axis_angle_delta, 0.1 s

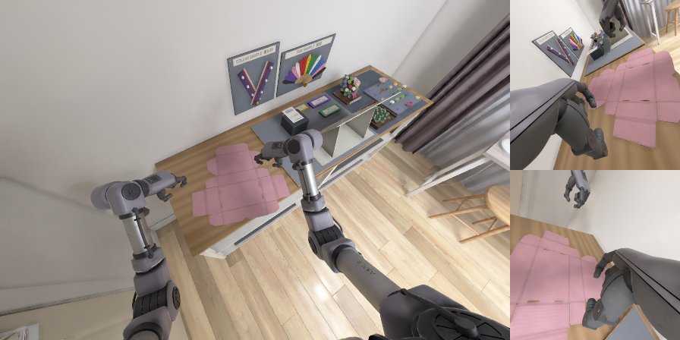R 567 -192 959, 6 9 -99, 57 81 11, 24, tips 16 19 108, 23 73 109, 5 44 74, -11 40 66, -27 38 60. L 566 192 958, 6 -9 -99, -57 82 -11, 24, tips 16 -20 109, 23 -73 110, 5 -44 74, -11 -40 66, -27 -37 60. Base. Camera 223 -21 1586, 46 -15 -87, -32 -95 0

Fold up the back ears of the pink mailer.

right position: 0.0 0.0 -2.1; gripper: 2.4; thumb: 0.0 0.0 0.0; index: 0.0 0.0 0.0; middle: 0.0 0.0 0.0; ring: 0.0 0.0 0.1; little: 0.0 0.0 0.0
left position: 0.0 0.0 -2.1; gripper: 2.4; thumb: 0.0 0.0 0.0; index: 0.0 0.0 0.0; middle: 0.0 0.0 0.1; ring: 0.0 0.1 0.0; little: 0.0 0.0 0.0
base: 0.0 0.0 0.0
